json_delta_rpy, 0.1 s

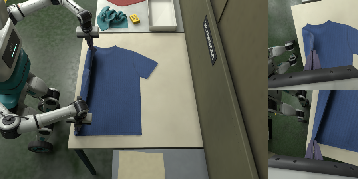R 472 -329 73, -27 0 -96, 96 1 -27, 4. L 520 180 168, 0 0 -100, 100 1 0, 3. Base. Camera 794 -829 1310, 0 52 -85, 100 0 0

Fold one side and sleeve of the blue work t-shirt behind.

{"right": {"position": {"x": 2.5, "y": 0.2, "z": -2.3}, "rotation": {"roll": 0.0, "pitch": 0.9, "yaw": 0.0}, "grip": 0.00}, "left": {"position": {"x": 7.3, "y": 0.4, "z": -6.1}, "grip": 0.00}}
